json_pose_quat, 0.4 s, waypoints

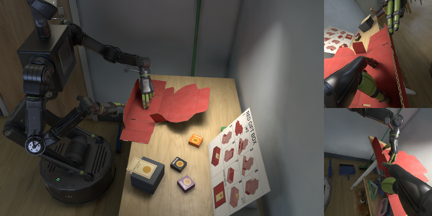R 332 -154 821, 8 13 -99, 63 77 15, 41, tips 26 84 88, 25 136 105, 8 142 112, -10 38 59, -22 37 55. L 496 23 796, 2 -2 -100, -22 97 -3, 96, tips 15 12 123, 23 -106 124, 5 -99 126, -10 -40 66, -22 -39 60. Base. Camera 640 -1245 1888, -2 74 -67, 100 5 2
{"right": {"position": [0.332, -0.154, 0.821], "rotation": [0.018, 0.334, 0.940, 0.073], "gripper": 0.041, "thumb": [0.026, 0.084, 0.088], "index": [0.025, 0.136, 0.105], "middle": [0.008, 0.142, 0.112], "ring": [-0.010, 0.038, 0.059], "little": [-0.022, 0.037, 0.055]}, "left": {"position": [0.496, 0.023, 0.796], "rotation": [0.008, -0.112, 0.994, -0.012], "gripper": 0.096, "thumb": [0.015, 0.012, 0.123], "index": [0.023, -0.106, 0.124], "middle": [0.005, -0.099, 0.126], "ring": [-0.010, -0.040, 0.066], "little": [-0.022, -0.039, 0.060]}, "base": [0.000, 0.000, 0.000]}

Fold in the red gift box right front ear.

{"right": {"position": [0.378, -0.156, 0.838], "rotation": [-0.026, 0.342, 0.938, -0.051], "gripper": 0.040, "thumb": [0.026, 0.084, 0.089], "index": [0.025, 0.137, 0.104], "middle": [-0.002, 0.140, 0.112], "little": [-0.021, 0.038, 0.055]}, "left": {"position": [0.493, 0.026, 0.784], "rotation": [-0.005, -0.110, 0.994, 0.012], "thumb": [0.015, 0.011, 0.123], "index": [0.024, -0.106, 0.124], "middle": [0.007, -0.105, 0.127], "little": [-0.021, -0.039, 0.061]}}
